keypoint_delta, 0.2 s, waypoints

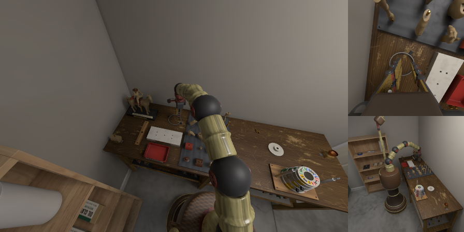R 43 835 660, 0 100 0, 8 0 -100, 28. Base. Head 16 52. Camera 1766, 0 79 61, 100 0 0

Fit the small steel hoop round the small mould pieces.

R481500512480501493521501506 B500500500
